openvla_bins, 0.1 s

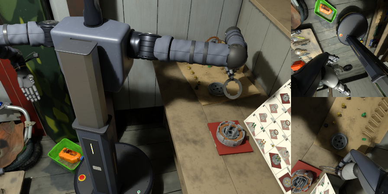R 441 -98 1309, 16 98 -12, 4 11 99, 0, tips 15 37 125, 18 49 125, 7 45 62, -10 43 56, -22 42 51. L -575 -33 1332, 59 61 -52, 9 -70 -71, 96, tips 15 12 123, 21 -106 124, 4 -106 125, -13 -107 122, -28 -104 102. Base. Camera 1798, -1 -73 -69

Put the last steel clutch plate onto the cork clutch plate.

124 142 118 114 132 128 0 128 128 128 128 128 128 128 128 128 128 128 128 128 128 128 128 128 128 128 128 128 255 128 128 128 128 128 128 128 128 128 128 128 128 128 128 128 128 128 128
